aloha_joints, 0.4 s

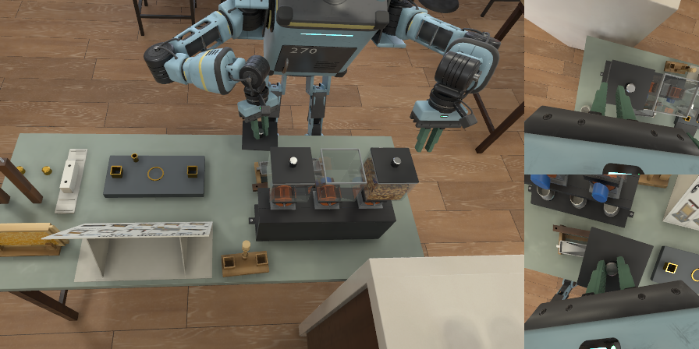R joints 98 56 -61 129 79 -94 41, 446 -215 268, 29 15 -94, 46 -89 0, 21. L joints 134 26 -80 71 88 -101 45, 619 182 453, 31 1 -95, 1 -100 -1, 17. Torso joints 430. Base. Camera 1146 -321 1210, -50 9 -86, 4 100 8
[2.342, 0.454, -1.400, 1.234, 1.535, -1.766, 0.788, 0.15, 1.709, 0.970, -1.061, 2.244, 1.385, -1.639, 0.717, 0.19, 0.430, 0.000, 0.000, 0.000]

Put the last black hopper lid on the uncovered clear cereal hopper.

[2.337, 0.475, -1.398, 1.244, 1.534, -1.769, 0.776, 0.15, 1.932, 0.754, -1.059, 2.083, 1.515, -1.767, 0.796, 0.00, 0.431, 0.000, 0.000, 0.000]
